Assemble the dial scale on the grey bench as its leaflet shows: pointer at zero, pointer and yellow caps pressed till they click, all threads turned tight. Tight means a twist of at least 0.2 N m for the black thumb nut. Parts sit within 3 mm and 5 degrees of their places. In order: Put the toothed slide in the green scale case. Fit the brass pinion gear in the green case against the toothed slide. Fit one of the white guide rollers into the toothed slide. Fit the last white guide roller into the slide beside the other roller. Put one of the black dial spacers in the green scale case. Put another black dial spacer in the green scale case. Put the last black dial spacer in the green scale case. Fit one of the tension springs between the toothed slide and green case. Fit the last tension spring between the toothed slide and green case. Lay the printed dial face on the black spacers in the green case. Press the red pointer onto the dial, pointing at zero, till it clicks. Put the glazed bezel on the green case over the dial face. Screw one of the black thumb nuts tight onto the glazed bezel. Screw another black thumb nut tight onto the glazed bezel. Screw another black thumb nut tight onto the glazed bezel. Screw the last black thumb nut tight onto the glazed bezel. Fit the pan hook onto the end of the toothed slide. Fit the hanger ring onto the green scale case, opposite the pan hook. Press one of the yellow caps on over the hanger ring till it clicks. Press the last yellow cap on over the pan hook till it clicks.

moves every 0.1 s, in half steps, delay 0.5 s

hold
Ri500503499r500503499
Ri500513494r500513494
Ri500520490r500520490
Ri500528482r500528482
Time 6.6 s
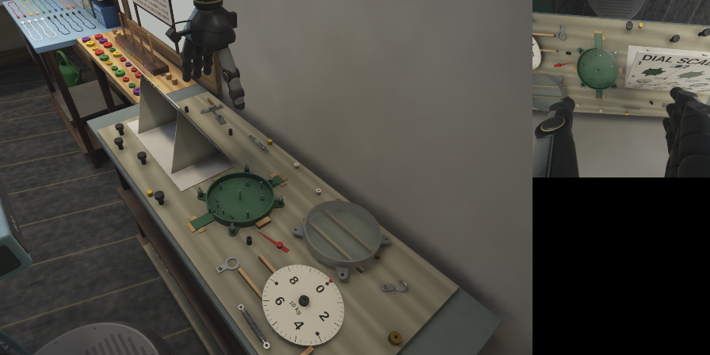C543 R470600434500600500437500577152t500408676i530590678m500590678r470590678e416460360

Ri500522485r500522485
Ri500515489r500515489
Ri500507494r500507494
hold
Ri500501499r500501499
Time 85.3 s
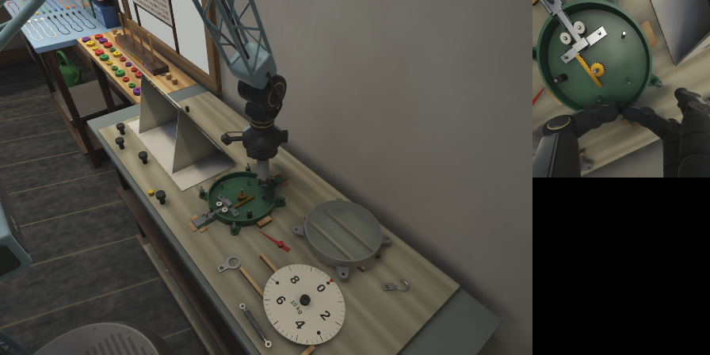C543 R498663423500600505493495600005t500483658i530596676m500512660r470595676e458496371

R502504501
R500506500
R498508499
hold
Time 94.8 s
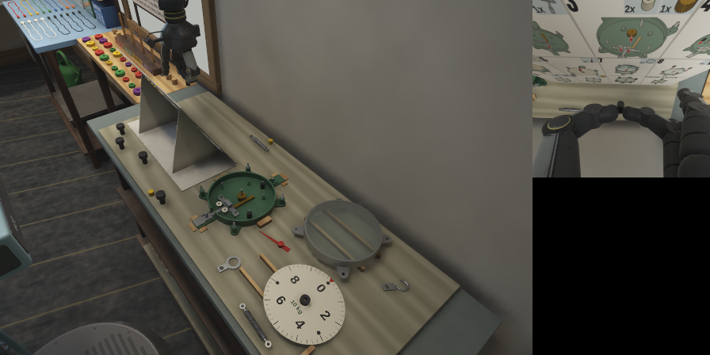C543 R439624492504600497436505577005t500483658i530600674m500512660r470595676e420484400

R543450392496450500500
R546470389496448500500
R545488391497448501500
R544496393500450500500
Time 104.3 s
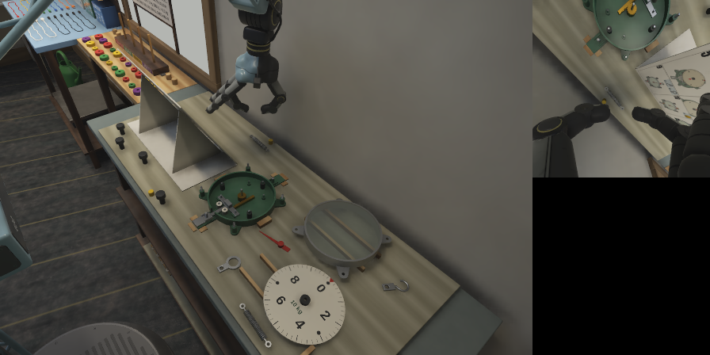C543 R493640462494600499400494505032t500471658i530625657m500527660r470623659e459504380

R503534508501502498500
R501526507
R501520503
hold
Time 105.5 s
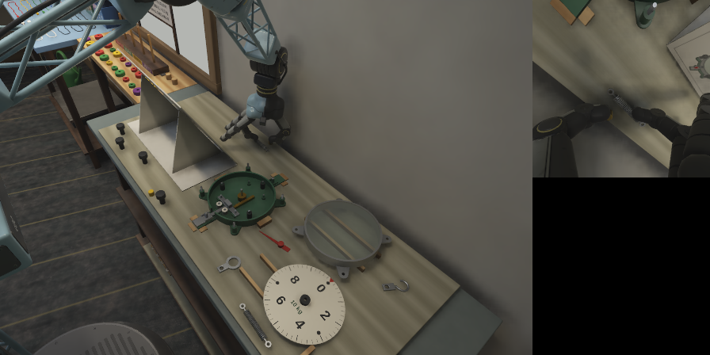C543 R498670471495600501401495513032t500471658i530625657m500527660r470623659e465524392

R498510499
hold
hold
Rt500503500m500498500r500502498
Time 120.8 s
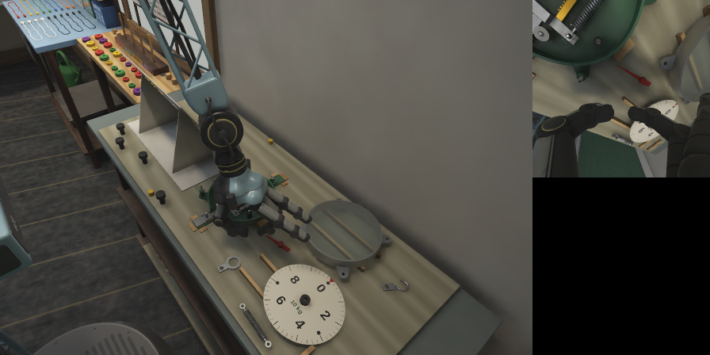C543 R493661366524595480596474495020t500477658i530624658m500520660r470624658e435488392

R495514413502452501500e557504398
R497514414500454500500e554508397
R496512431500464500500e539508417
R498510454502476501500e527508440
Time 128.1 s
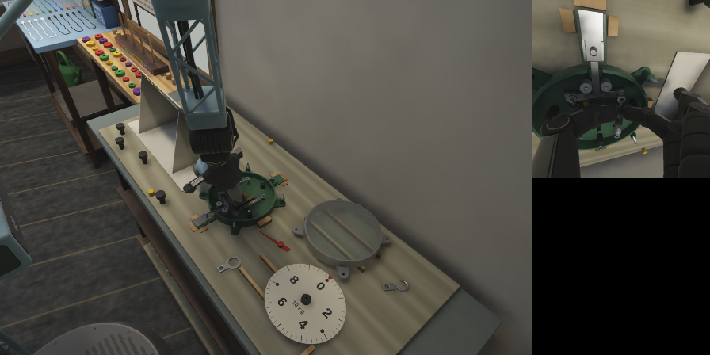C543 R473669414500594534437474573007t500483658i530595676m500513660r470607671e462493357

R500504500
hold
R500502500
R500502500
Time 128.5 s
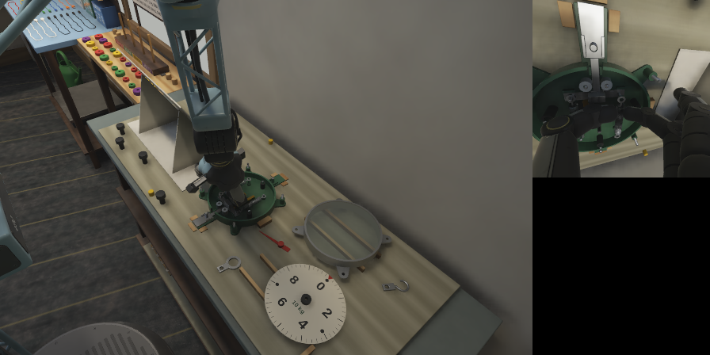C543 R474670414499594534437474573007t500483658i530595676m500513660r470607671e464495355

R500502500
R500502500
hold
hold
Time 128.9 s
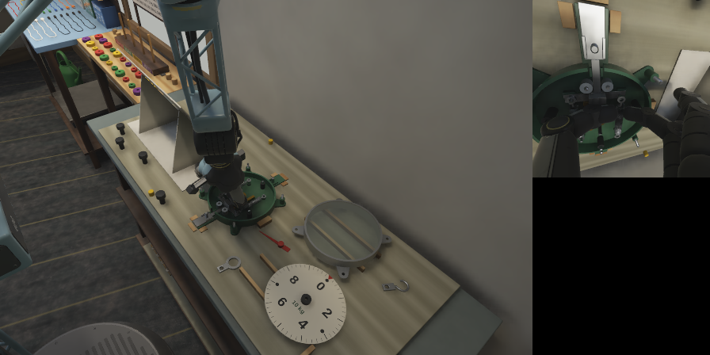C543 R474670414499594534437474573007t500483658i530595676m500513660r470607671e464495355

hold
hold
hold
R500502500
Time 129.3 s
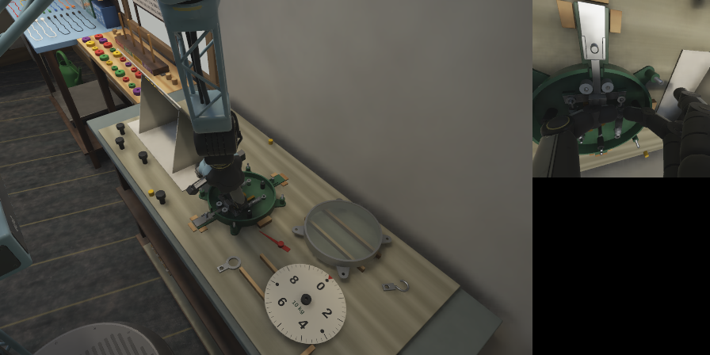C543 R474671414499594534437473573007t500483658i530595676m500513660r470607671e464496356

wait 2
R500502500t500507497m500490495
Rt500502499m500497498r500501500
Rt500499500m500501500
hold
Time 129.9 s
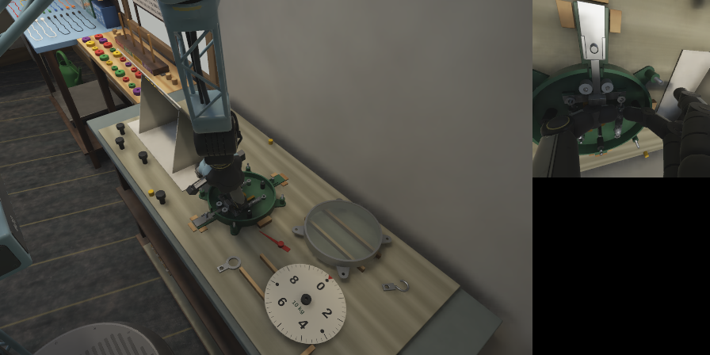C543 R474671414499594534437474573007t500483658i530595676m500513660r470607671e464496357

Rt500498500m500501500
Rm500502500r500499501
Rt500497500m500503500r500500501
Rt500496500r500499501
Rm500503501
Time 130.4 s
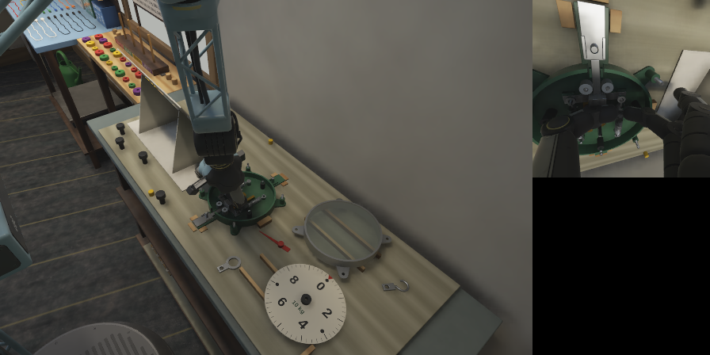C543 R474671414500594534437474573007t500483658i530595676m500513660r470607671e464496357

Rt500496501m500503501
hold
Rt500496502
Rm500503502
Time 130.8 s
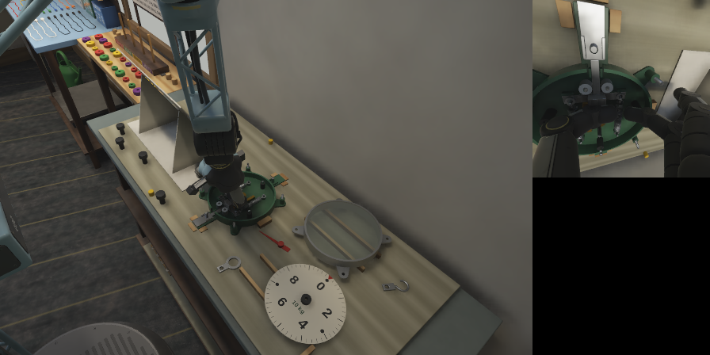C543 R474671414500594534437474573008t500482657i530595676m500514659r470607671e464496357

R501500498t500496502
R501482498t500496502
R502466494
R515468474500500500500t500501500i500510495m500500499r500506496
R525484454t500501499i500517491m500502499r500512491e528510390
R530494448494504500500t500498499i500517491m500505499r500509493e521510413
R526496452487510501500t500495500i500516489m500507500r500512490e507502451
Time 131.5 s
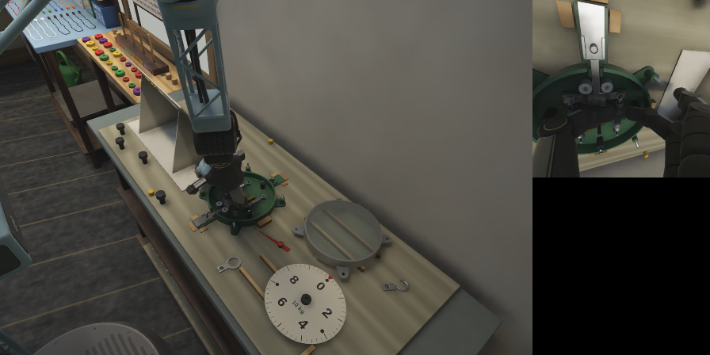C543 R474670414500594533437474573016t500478658i530595676m500517661r470606671e464495355

R524494462476520501500t500495500i500514489m500506500r500510491
R522492468466526503500i500511491r500510492
R524488469461532505500
R529486462463538506500i500504497r500507494
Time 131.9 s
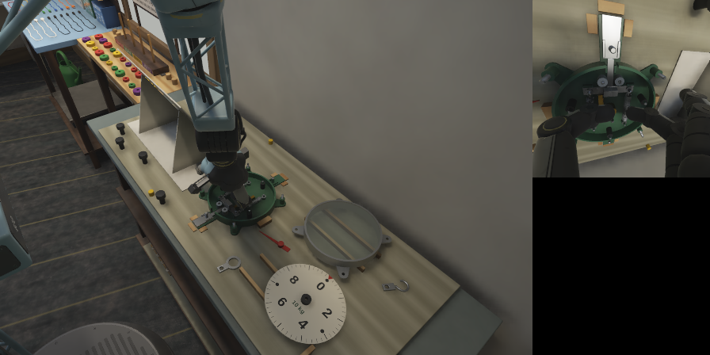C543 R478665406500595532438476574018t500478658i530609669m500519660r470613667e468495336

R538484444473554508500
R547482429482572506500
R556484413492582503500
R557488409497584501500
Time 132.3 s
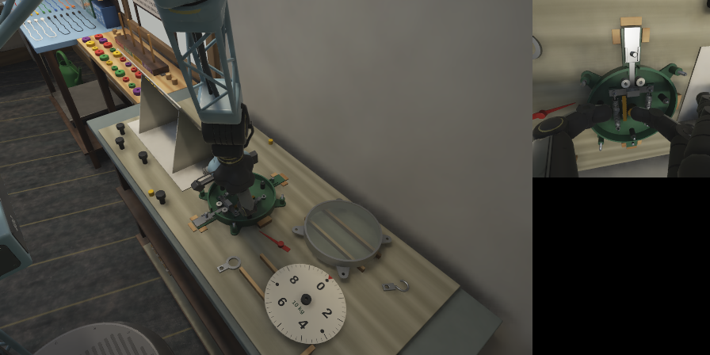C543 R483664398502599511452491587028t500473658i530623658m500525660r470620661e466493337

R557494409499586502500e498494452
R557496409500586500500e500498452
R557498409500584500500
R557500409500584500500
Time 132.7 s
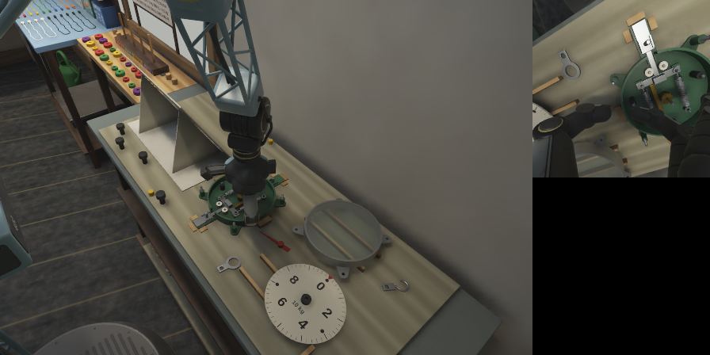C543 R492660384499600497498503600029t500473658i530625657m500525660r470625657e464491335

R557500409500584500500
R557502409500584500500
R554510412498580499500
R548520420498572499500
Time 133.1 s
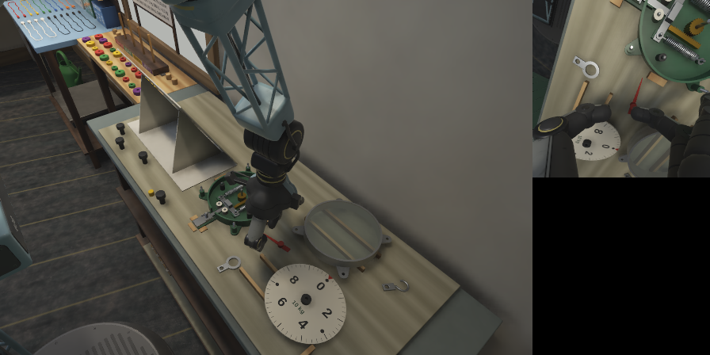C543 R503659367497600498551503586029t500473658i530625657m500525660r470625657e464490327

R538526440500558500500
R527524455501542498500
R516520472499524497500
R508516486498512499500
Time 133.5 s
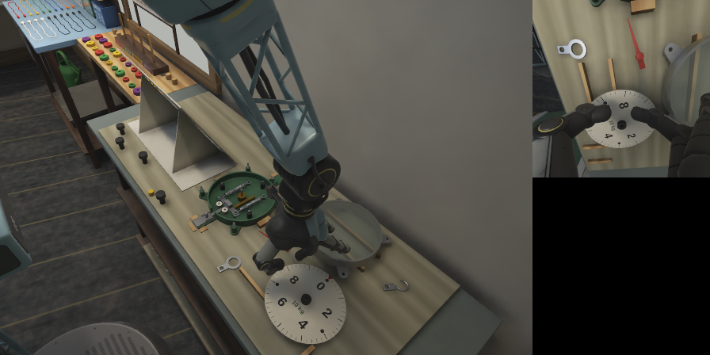C543 R516660346496600501594503534029t500473658i530625657m500525660r470625657e465492318

hold
R501502498500502500500
hold
hold
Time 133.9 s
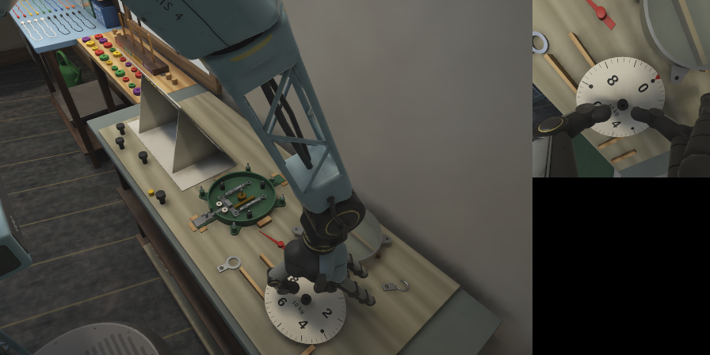C543 R523665336497600502600503501029t500473658i530625657m500525660r470625657e469496316

hold
R500508500502490501500
R500518500504482500500e510518472
R500524500504486500500e511522474
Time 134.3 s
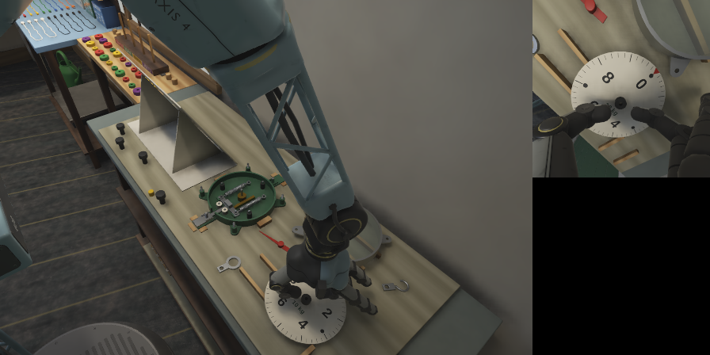C543 R523666335496600502600504498029t500473658i530625657m500525660r470625657e469497316

R500522500e511518489
Re507510499
R499504502
hold
Rt500502500m500498500
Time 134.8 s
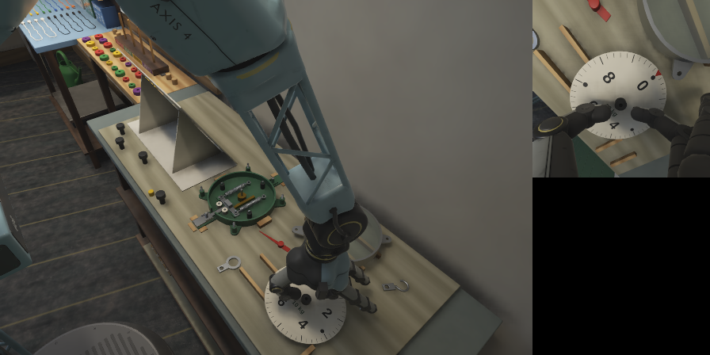C543 R523668335496600503600504505029t500473658i530625657m500525660r470625657e470499313

Rt500506500m500495500
Rm500495500
Rm500495500
Rt500503500m500495500
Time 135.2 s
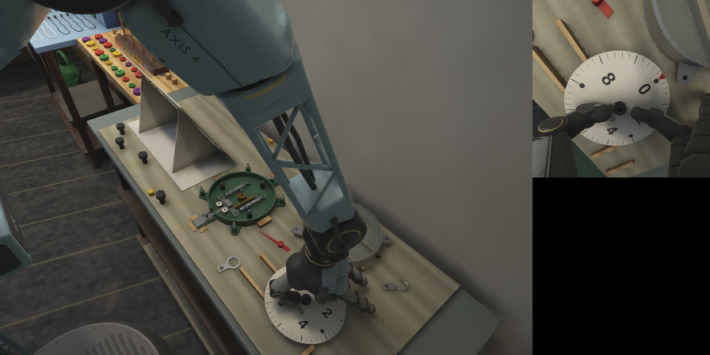C543 R523671335496600504600504507029t500473658i530625657m500525660r470625657e472501312

Rt500502500m500495500
Rt500503500m500495500
Rt500504500m500495500
Rt500501499m500497498
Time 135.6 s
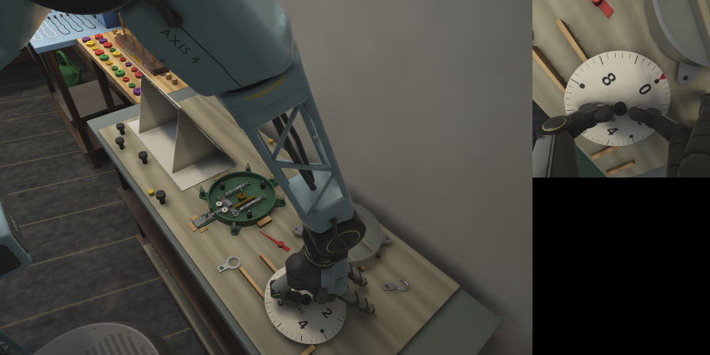C543 R523671335496600504600503507019t500478658i530625657m500520660r470625657e472501312

R500500500t500503497i500494505m500493495r500497503
Rt500506496i500493506m500489493r500493506
Ri500493506m500488493r500491508
Rt500508496i500492506m500488494r500492506
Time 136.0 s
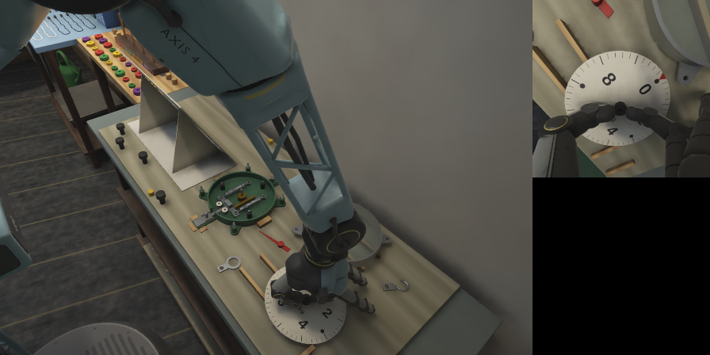C543 R523671335496600504600503507014t500479658i530625657m500517661r470625657e472501312

Ri500492506r500492506
Ri500492506r500493505
Ri500492505r500497502
Ri500492505
R499498502i500492505
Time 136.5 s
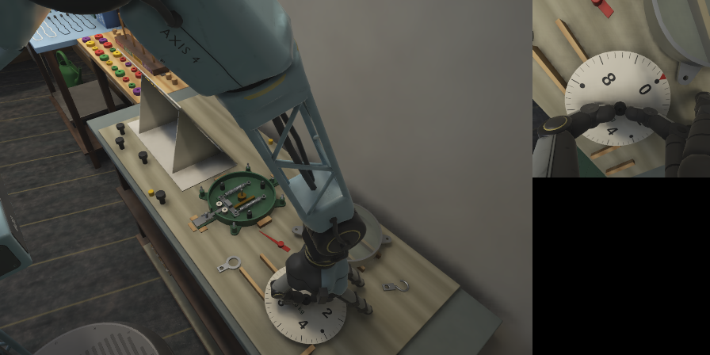C543 R523671335496600504600503507014t500479658i530618663m500516660r470618663e472501312

R498484506499500497500i500492505
R492464514498500495500
R481444535496500490500
R468434556494502484500
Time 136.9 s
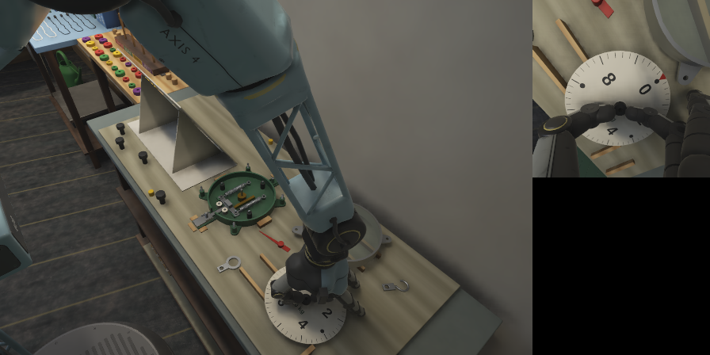C543 R523671335496600504600503507014t500479658i530608670m500516660r470606671e472501312

R457444582495502485500
R449462598495502491500
R446482605497504497500
R445492611
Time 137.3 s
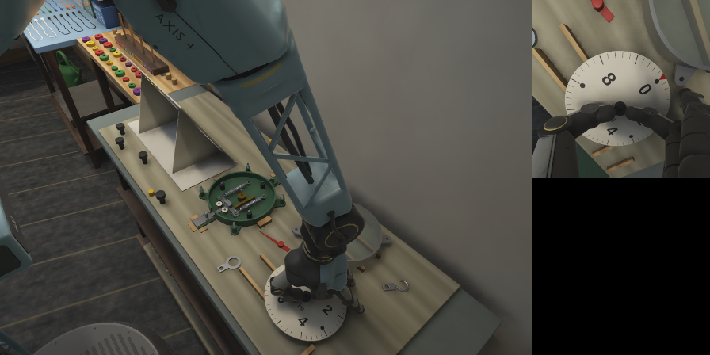C543 R522666337499600503600501507014t500479658i530600675m500516660r470605672e467495317

R443496611499504502500e474490583
R443498611499504502500e473494582
R445500611
R444502613500502500500
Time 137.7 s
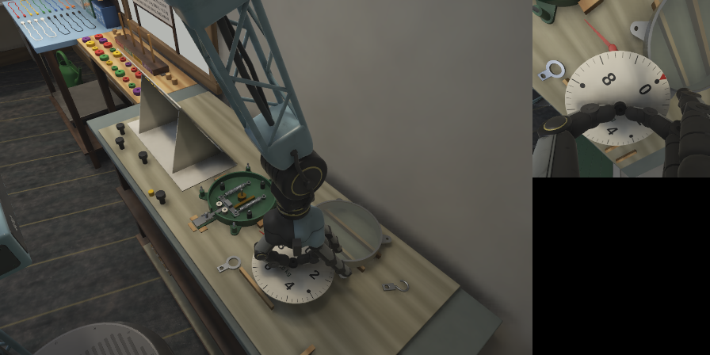C543 R513656355508600500600492505014t500479658i530599675m500516660r470605672e457484338

R443504611500504500500
R445506607
R452508595500502500500
R459510578502502501500
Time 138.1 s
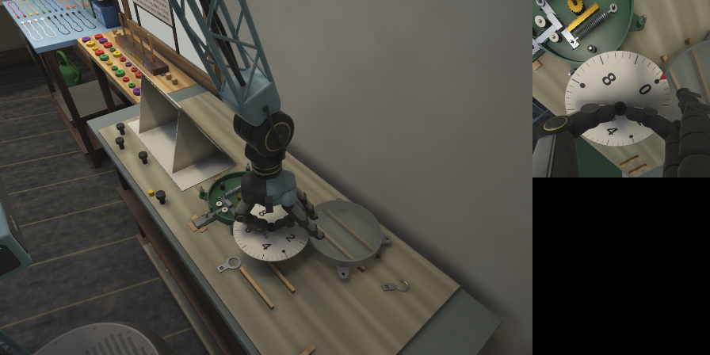C543 R501656378508600499600492502014t500479658i530599675m500516660r470605672e451482356

R471512555502502501500
R482512534
R492514518
R497516507
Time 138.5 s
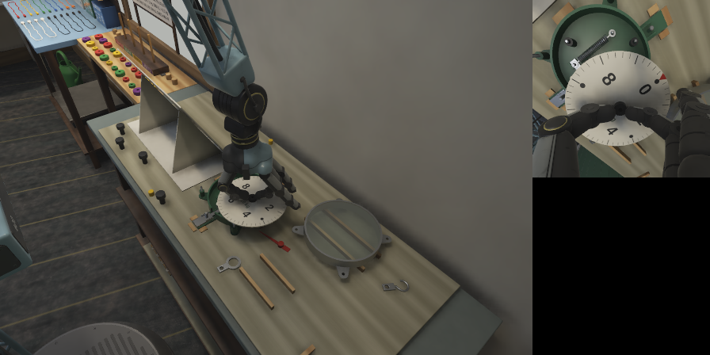C543 R490657400508600499600492500014t500479658i530599675m500516660r470605672e444483374

R500512500
hold
hold
hold
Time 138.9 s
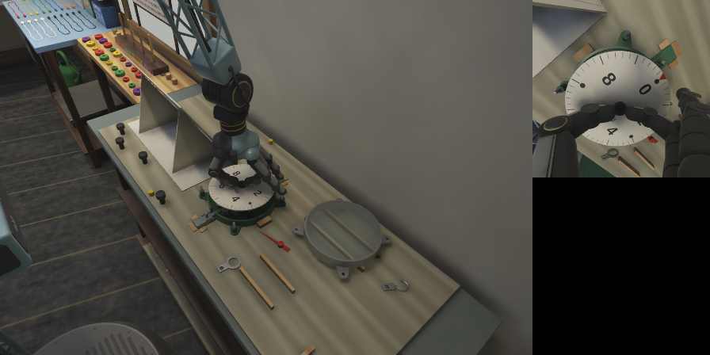C543 R484659411508600499600492499014t500479658i530599675m500516660r470605672e442485381

hold
hold
hold
R499502497501500498500
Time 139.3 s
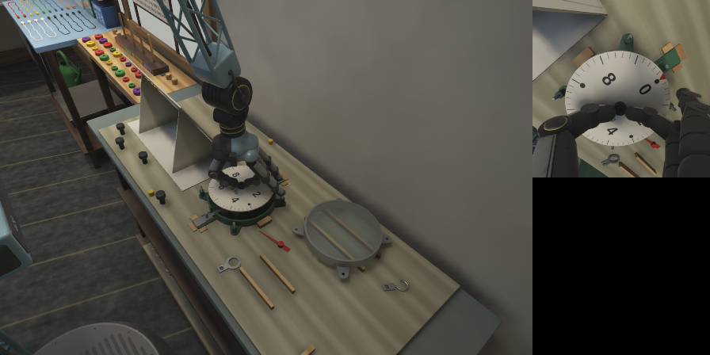C543 R484661411508600499600492499014t500479658i530599675m500516660r470605672e443487381

R500504496503500497500
hold
R501502498
hold
R500502500
R500502500
R500504500
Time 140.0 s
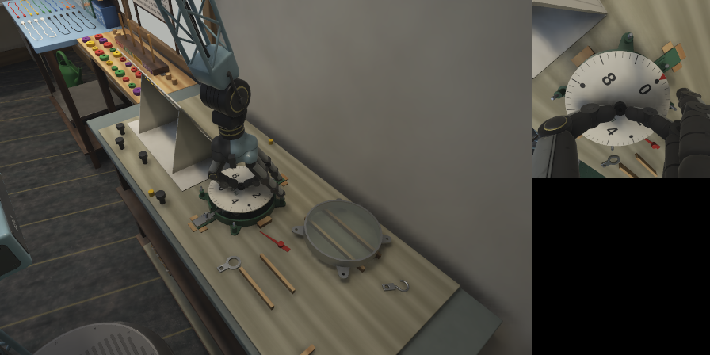C543 R484662411509600501600491499014t500479658i530599675m500516660r470605672e443487381

R500506500
R500506500
R500504500
hold
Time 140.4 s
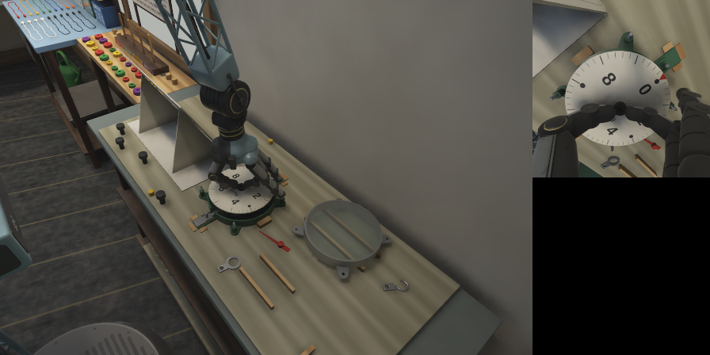C543 R484663411509600501600491499014t500479658i530599675m500516660r470605672e443487382

hold
hold
R500504500
R500508500
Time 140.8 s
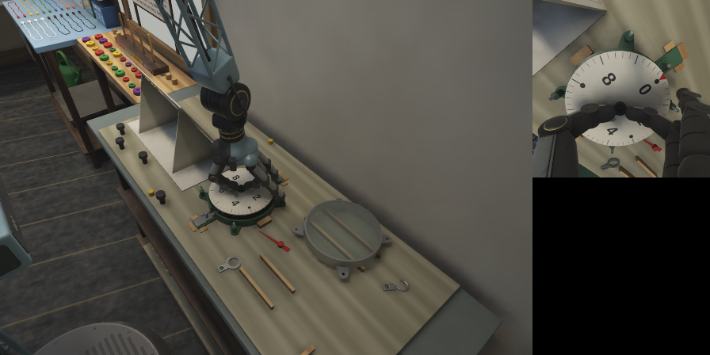C543 R484664411509600501600491499014t500479658i530599675m500516660r470605672e444488382

R500508500
R498504499
R498502499
R498504499
R500506500
R500508500
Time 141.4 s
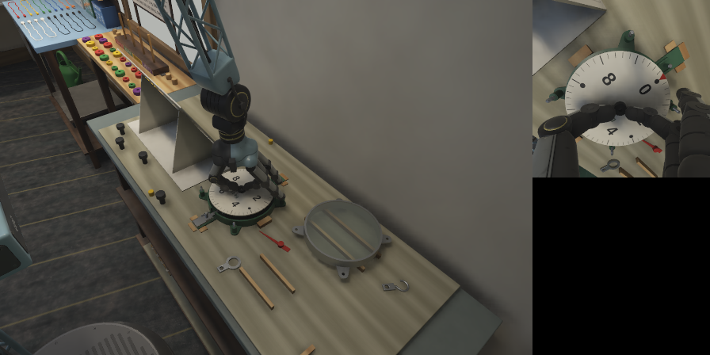C543 R484665411509600501600491499014t500479658i530599675m500516660r470605672e444489383

hold
hold
hold
hold
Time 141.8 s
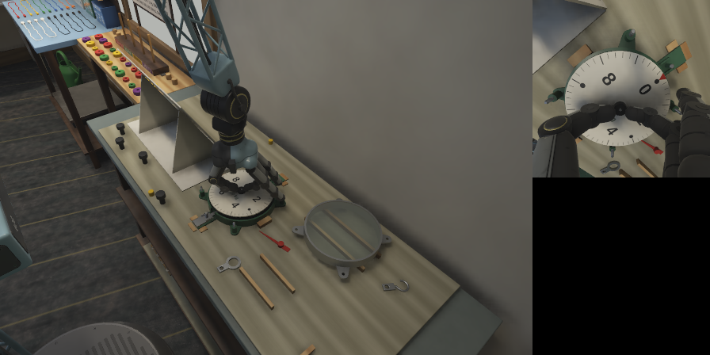C543 R484666411509600501600491499014t500479658i530599675m500516660r470605672e445490383

hold
R500500500t500504498m500493497r500501499
Rt500499500m500499500r500501500
Rm500501500r500501500
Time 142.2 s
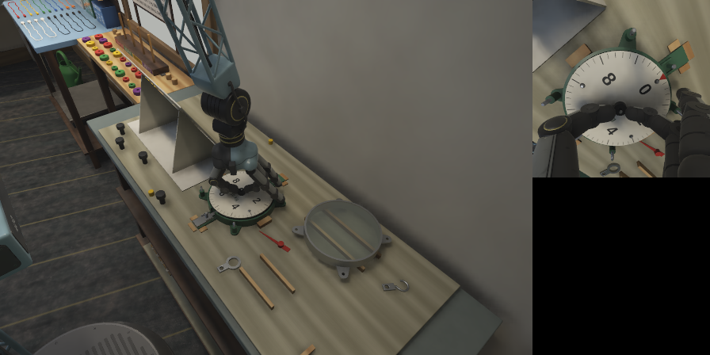C543 R484667411509600501600491499014t500479658i530599675m500516660r470605672e445490384

hold
Rt500498500m500502500
Rt500497500i500511494m500504500r500508495
Rt500499500i500514491r500512492
Ri500513492r500509493
Ri500513489r500512491
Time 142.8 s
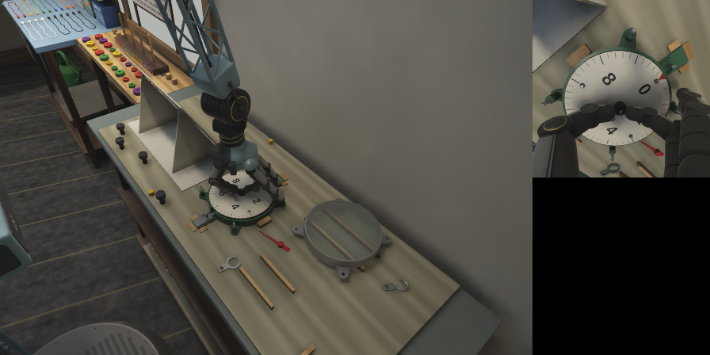C543 R484667411509600501600491499015t500478658i530599675m500517661r470606672e445490384

Ri500514489r500509492
Ri500511491r500509492
Ri500509493
hold
Rr500502499
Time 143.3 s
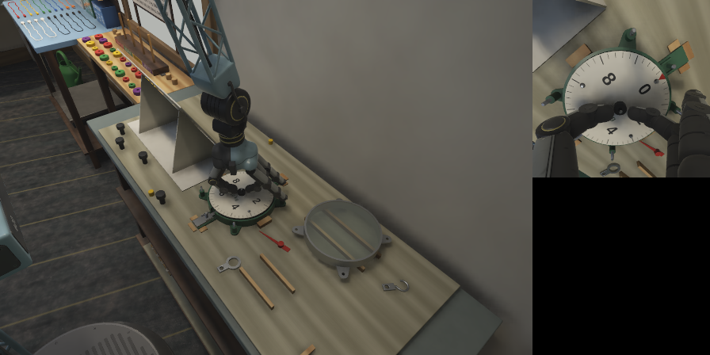C543 R484667411509600501600491499020t500477658i530610669m500520661r470614666e445490384

Ri500501499
R501490498500502500500
R502474496500504500500
R511470485498518499500t500499500i500502498m500502500
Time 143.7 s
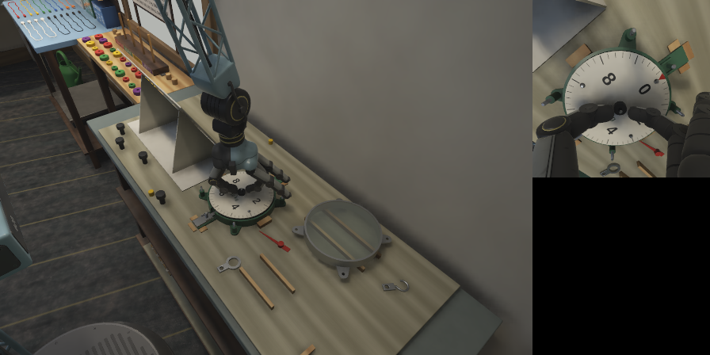C543 R484667411509600501600491499020t500477658i530623659m500520661r470623658e445490384

R523478466498538499500
R536490450499558497500
R544500436499574497500i500503497e508504497
R548504431498580499500e515512495
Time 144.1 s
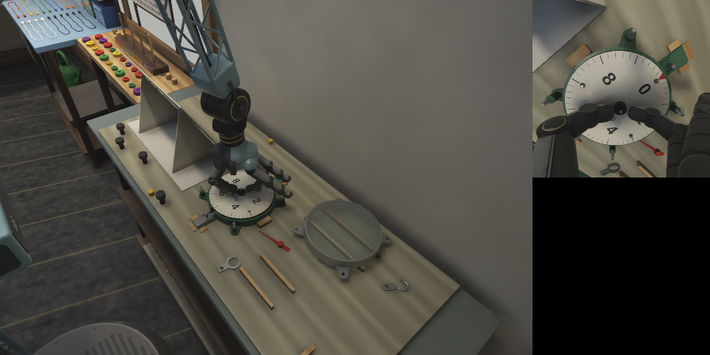C543 R484666411509600501600491498020t500477658i530623659m500520661r470625657e444488383

R551508428500582500500e519516497
R551510428500582500500m500500499e522520498
R550512427500582500500e527524498
R546518430498578499500e531528498
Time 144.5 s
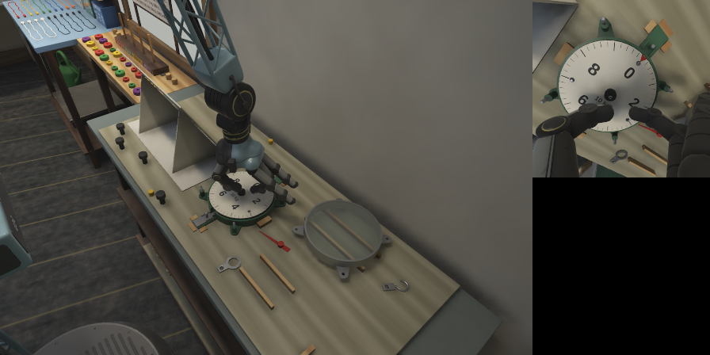C543 R490662403510599497594490467022t500476658i530623659m500522661r470625657e443487382

R543524438498570499500e533532499
R536524450500558500500e530532500
R527520461500542500500e522526500
R517514475500528500500e515518500
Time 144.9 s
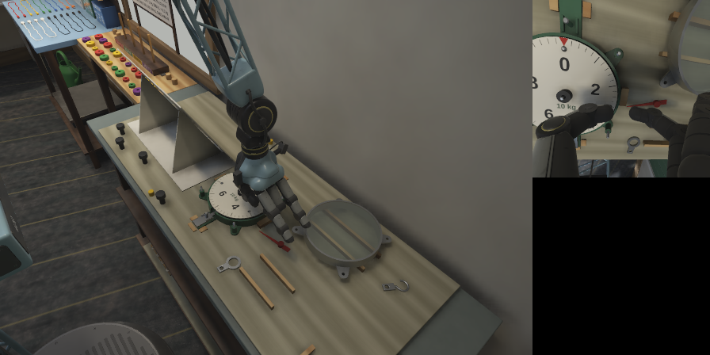C543 R499663390507600493564490424022t500476658i530623659m500522661r470625657e446490381

R509514484498516499500e511514500
R505512493498508499500e507510503
Re503506503
hold
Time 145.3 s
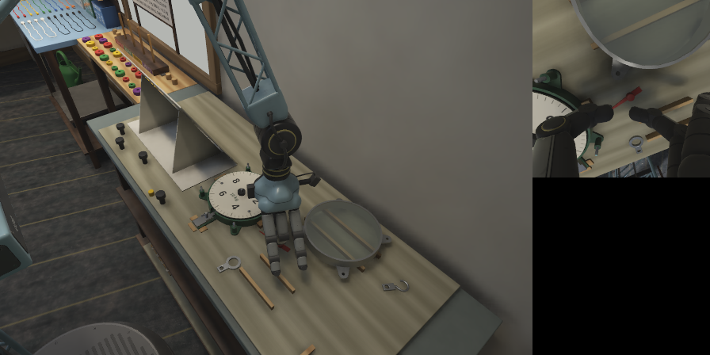C543 R508668377501599490517490402022t500476658i530623659m500522660r470625657e453496380

R500498500
hold
hold
hold
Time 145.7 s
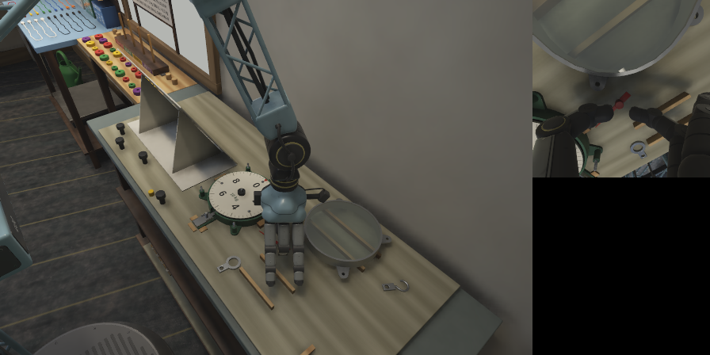C543 R510671373500599489502489401022t500476658i530623659m500522660r470625657e456500380

R498508499
R498518499500498500500
R498520499
R500514500501498498500
R500508500
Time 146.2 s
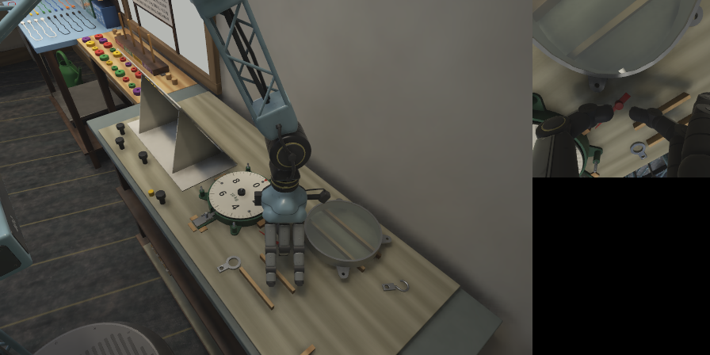C543 R510671373500599489503489401022t500476658i530623659m500522660r470625657e456500380

hold
hold
Rt500502500i500502498m500499500
Rt500505500m500495500
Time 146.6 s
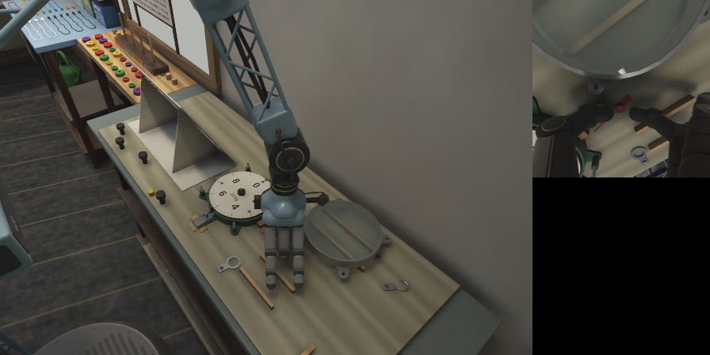C543 R510674373501599489504489401022t500476658i530623659m500522660r470625657e458502380

hold
Rt500504500m500495500
Rt500503500m500495500
Rt500503500m500495500
Rt500503500m500495500
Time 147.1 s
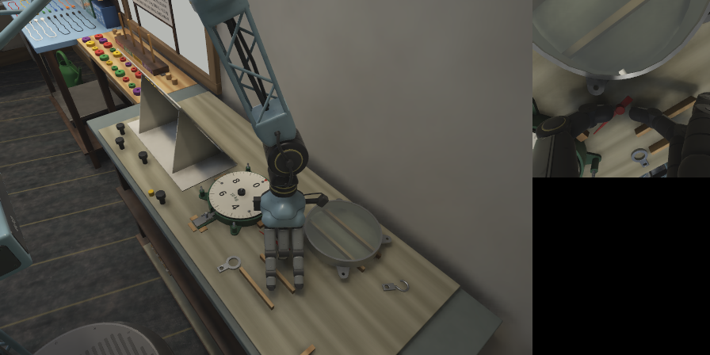C543 R510674373501599489504489401020t500478658i530622660m500521660r470625657e458502380

Rt500504499m500495500
Rt500501499m500497499
Rt500504497i500499500m500492496r500497503
Rt500507495i500496503m500488492r500492506
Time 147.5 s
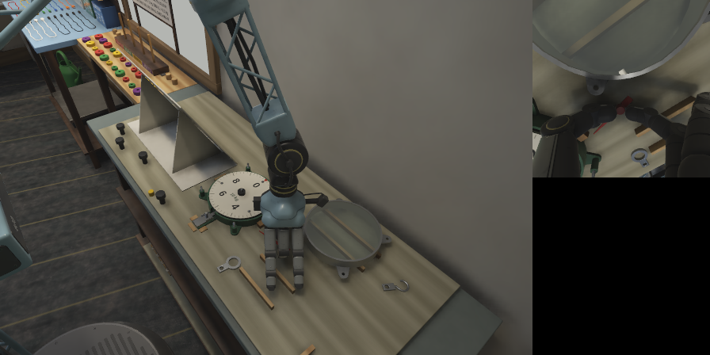C543 R510674373501599489504489401010t500482658i530622660m500515660r470625657e458502380

Ri500493506m500487492r500491508
Rt500509495i500494505m500486492r500492506
Ri500495503r500492506
Ri500496503r500492506
